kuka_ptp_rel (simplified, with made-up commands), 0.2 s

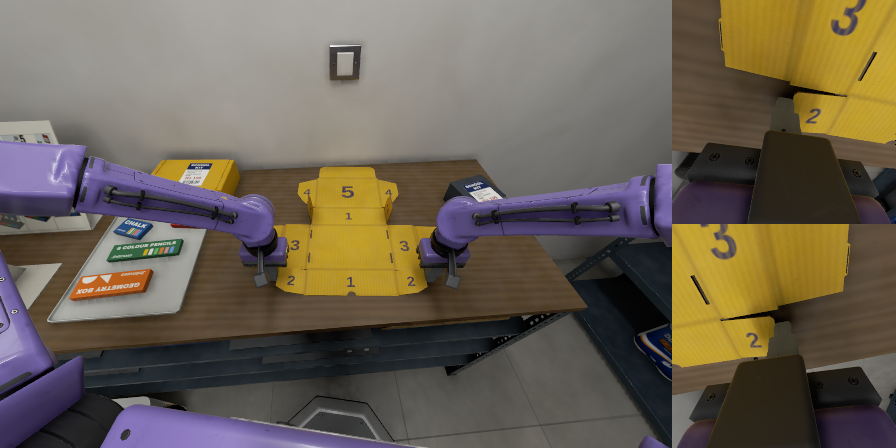R joints 135 26 28 112 -42 -55 58, 461 -185 26, 0 -1 -100, 12 -99 1, 0. L joints 138 36 28 123 -52 -59 80, 417 202 27, 0 1 -100, 12 -99 -1, 0. Torso joints 715. Base. Head 7 49. Camera 127 9 578, 65 8 -76, 12 -99 0

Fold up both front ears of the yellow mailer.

R: PTP_REL {A1 1.31, A2 0.12, A3 0.98, A4 0.10, A5 1.70, A6 -1.93, A7 0.46}
L: PTP_REL {A1 1.28, A2 -0.08, A3 1.07, A4 0.00, A5 2.28, A6 -1.77, A7 0.18}
